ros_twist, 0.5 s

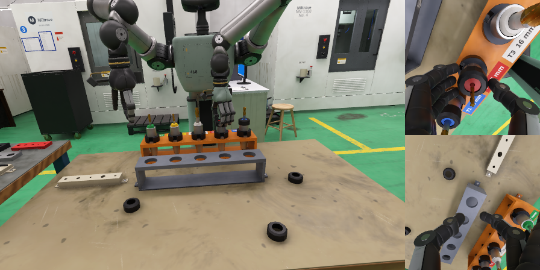R 597 -258 268, 0 1 -100, -87 -49 -1, 23, tips 0 -21 145, 23 103 129, 0 20 147, -23 103 129. L 383 53 168, 0 0 -100, -89 -46 0, 51, tips 0 35 145, 23 -29 146, 0 -34 147, -23 -29 146. Base. Camera 1265 -27 450, -93 0 -36, 2 100 -5

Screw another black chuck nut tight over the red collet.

right_twist: {linear: {x: 0.000, y: 0.000, z: 0.000}, angular: {x: 0.00, y: 0.00, z: 0.00}}
right_gripper: {position: 0.023}
right_thumb: {thumb_x: 0.000, thumb_y: 0.000, thumb_z: 0.000}
right_index: {index_x: 0.000, index_y: 0.000, index_z: 0.000}
right_middle: {middle_x: 0.000, middle_y: 0.000, middle_z: 0.000}
right_ring: {ring_x: 0.000, ring_y: 0.000, ring_z: 0.000}
left_twist: {linear: {x: -0.002, y: 0.001, z: 0.000}, angular: {x: 0.00, y: 0.01, z: 2.16}}
left_gripper: {position: 0.059}
left_thumb: {thumb_x: 0.000, thumb_y: 0.003, thumb_z: -0.002}
left_index: {index_x: 0.000, index_y: -0.006, index_z: 0.000}
left_middle: {middle_x: 0.000, middle_y: -0.001, middle_z: -0.002}
left_ring: {ring_x: 0.000, ring_y: -0.006, ring_z: 0.000}
cmd_vel: {linear: {x: 0.000, y: 0.000}, angular: {z: 0.000}}
